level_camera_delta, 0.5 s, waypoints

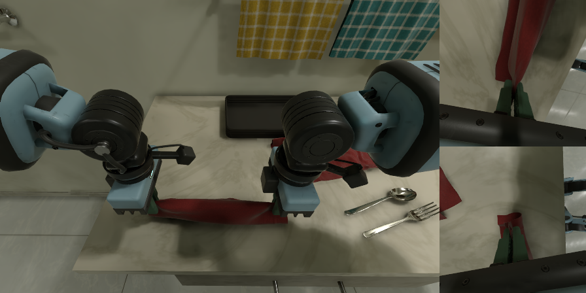R 118 358 185, 1 100 0, -1 0 -100, 4. L -138 359 189, 0 100 0, 0 0 -100, 6. Base. Head 0 45. Camera 1203, 0 71 71, 100 0 0

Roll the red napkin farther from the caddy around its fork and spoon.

R500503505488500500499 L501504506488500500499 B500500500
